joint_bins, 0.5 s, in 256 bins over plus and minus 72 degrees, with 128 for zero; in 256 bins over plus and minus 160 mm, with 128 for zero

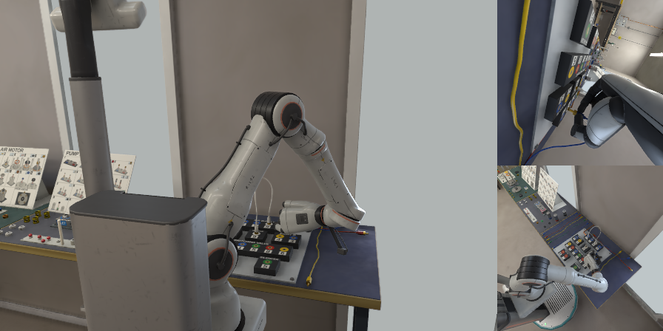R joints 39 29 117 -79 -93 -17, 601 -96 934, 88 30 -37, -35 94 -7, 0, tips 26 51 155, 26 78 158, 10 64 88, -14 62 79, -32 60 72. Torso joints 500. Base. Camera -601 -310 1477, 92 28 -26, 29 -96 -2

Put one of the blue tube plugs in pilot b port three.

129 134 127 129 130 117 1 128 128 128 128 128 128 128 128 128 128 128 128 128 128 128 128 128 128 128
